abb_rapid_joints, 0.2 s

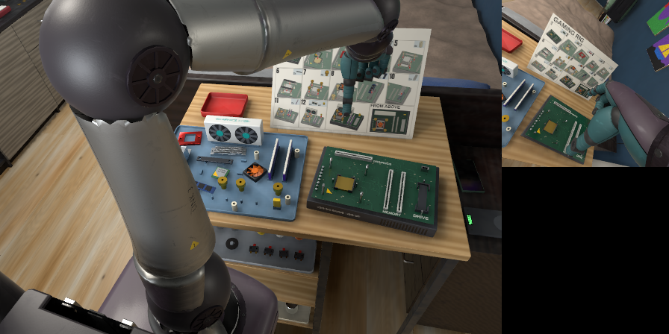R joints 38 4 11 102 22 42 -39, 496 -147 340, 0 0 -100, 100 0 0, 72, tips 15 -12 123, 15 105 124, 6 44 75, -10 40 67, -21 39 61. Torso joints 700. Base. Camera -109 -193 774, 62 28 -73, 33 -94 -8
MoveAbsJ [37.7,4.0,11.4,102.1,22.3,42.2,-38.8], vmax, fine, tool0;
g_MoveTo 71.7;
Set_thumb [15.1,-12.3,123.0];
Set_index [15.1,105.4,123.7];
Set_middle [6.1,43.5,74.5];
Set_ring [-10.1,39.6,66.9];
Set_little [-21.2,38.8,60.8];
Set_torso [699.8];
Set_base [0.0,0.0,0.0];

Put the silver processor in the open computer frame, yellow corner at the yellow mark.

MoveAbsJ [36.9,3.1,11.8,102.3,21.3,42.4,-36.9], vmax, fine, tool0;
g_MoveTo 52.9;
Set_thumb [15.1,-0.2,124.5];
Set_index [15.1,88.4,125.7];
Set_middle [6.0,43.5,74.6];
Set_ring [-10.2,40.1,66.2];
Set_little [-20.9,38.8,60.6];
Set_base [-0.2,-0.2,0.0];
